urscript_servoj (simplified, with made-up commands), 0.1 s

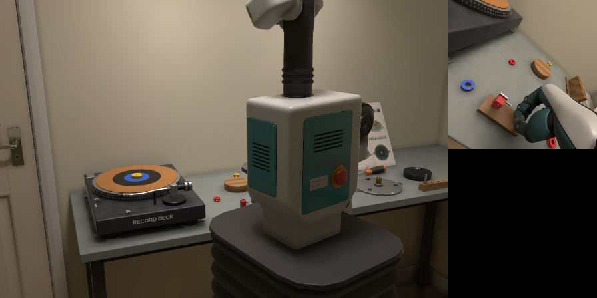R joints 9 9 107 0 -79 15, 482 -297 44, 0 0 -100, 97 -23 0, 4, tips 15 36 124, 24 55 126, 7 56 125, -9 41 61, -21 40 55. Torso joints 359. Base. Camera -726 698 716, 78 -55 -29, -58 -82 -1
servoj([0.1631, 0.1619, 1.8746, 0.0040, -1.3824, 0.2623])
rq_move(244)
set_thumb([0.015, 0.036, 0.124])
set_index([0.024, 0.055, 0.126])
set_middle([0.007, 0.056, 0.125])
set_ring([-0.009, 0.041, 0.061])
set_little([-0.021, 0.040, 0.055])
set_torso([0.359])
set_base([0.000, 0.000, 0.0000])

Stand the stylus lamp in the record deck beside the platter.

servoj([0.1687, 0.1658, 1.8891, 0.0076, -1.4022, 0.2627])
rq_move(255)
set_thumb([0.016, 0.043, 0.123])
set_index([0.023, 0.051, 0.125])
set_middle([0.006, 0.054, 0.124])
set_ring([-0.010, 0.041, 0.059])
set_base([0.000, 0.000, 0.0001])
